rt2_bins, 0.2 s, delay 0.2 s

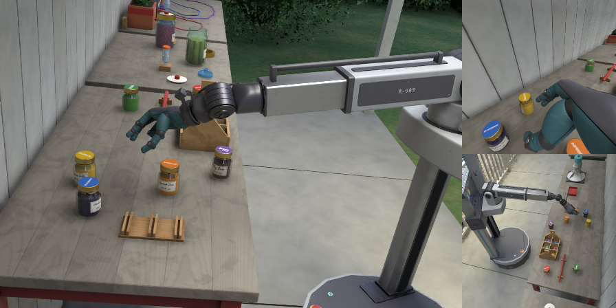R 853 -231 958, 69 10 -72, 15 -99 0, 62, tips 15 9 122, 23 86 123, 6 86 123, -8 32 78, -18 32 70. Base. Camera 1191 860 1523, -43 -78 -45, -90 42 12

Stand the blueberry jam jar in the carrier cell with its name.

0 154 138 114 128 125 133 86 128 128 128 128 128 128 128 128 128 128 128 128 128 128 128 128 128 128
